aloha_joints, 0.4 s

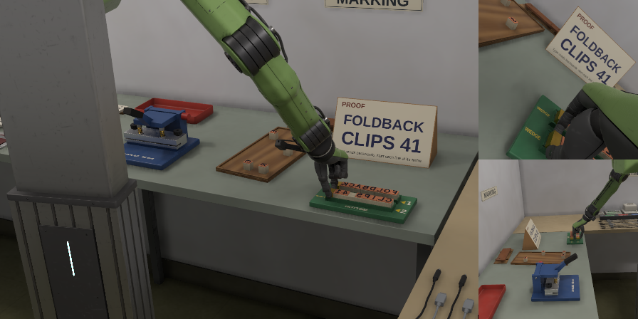R joints -40 46 71 1 52, 188 -527 41, 0 -9 -100, 97 -24 3, 8, tips 15 31 124, 16 63 125, 7 45 62, -10 43 56. Torso joints 923. Base. Camera -1328 -757 813, 87 27 -41, 26 -96 -6
[-0.703, 0.796, 1.241, 0.016, 0.913, 0.08, 0.015, 0.031, 0.124, 0.016, 0.063, 0.125, 0.007, 0.045, 0.062, -0.010, 0.043, 0.056, 0.923, 0.000, 0.000, 0.000]

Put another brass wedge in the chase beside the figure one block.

[-0.702, 0.797, 1.241, 0.015, 0.913, 0.10, 0.015, 0.029, 0.124, 0.016, 0.064, 0.125, 0.007, 0.045, 0.062, -0.010, 0.042, 0.056, 0.923, 0.000, 0.000, 0.000]
